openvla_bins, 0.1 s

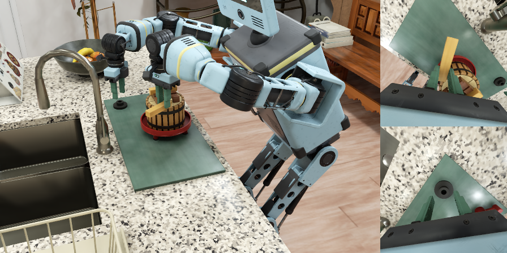R -288 -136 1658, 0 86 52, 34 -49 80, 48. L -87 -79 1357, 1 85 53, -75 -34 56, 21. Base. Camera 814, 0 -86 -52

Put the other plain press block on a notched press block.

128 128 128 128 128 128 111 133 116 136 129 146 139 28 128 128 128
